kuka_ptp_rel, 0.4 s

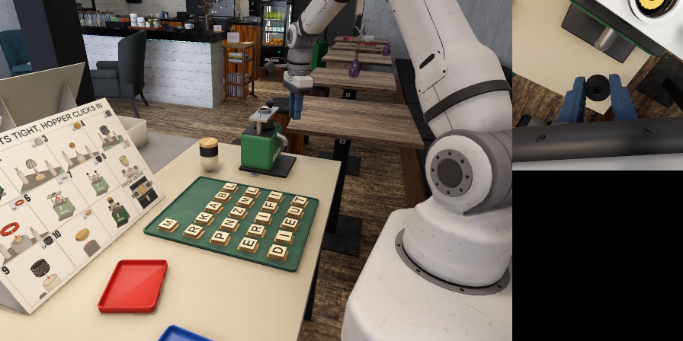R joints 39 38 87 0 55 -89, 533 -375 186, 1 0 -100, 77 -64 1, 25. Torso joints 506. Base. Camera 107 525 500, 47 -75 -46, -84 -54 2

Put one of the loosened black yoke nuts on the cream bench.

PTP_REL {A1 4.71, A2 4.07, A3 2.26, A4 -0.07, A5 -6.28, A6 36.22}
GRIP(14.7)
